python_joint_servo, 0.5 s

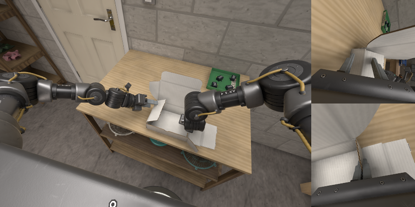R joints 86 -1 -126 97 -63 -36 17, 520 -59 21, 47 -6 -88, -12 -99 0, 2. L joints 62 50 -97 106 -10 -12 -50, 551 159 74, 48 -66 -58, -8 -69 72, 51. Torso joints 777. Base. Head 15 52. Camera 120 21 665, 59 16 -79, 27 -96 0
right.servo_j([1.493, -0.023, -2.192, 1.692, -1.103, -0.625, 0.303])
right.gripper.move(0.002)
left.servo_j([1.084, 0.872, -1.699, 1.845, -0.174, -0.215, -0.866])
left.gripper.move(0.051)
torso.move(0.777)
base.move(0.000, 0.000, 0.000)
head.move(0.269, 0.914)

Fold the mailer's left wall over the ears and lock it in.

right.servo_j([1.484, -0.020, -2.193, 1.670, -1.079, -0.603, 0.265])
right.gripper.move(0.000)
left.servo_j([1.221, 0.709, -1.785, 1.897, -0.458, -0.595, -0.794])
left.gripper.move(0.043)
base.move(0.000, 0.000, -0.001)
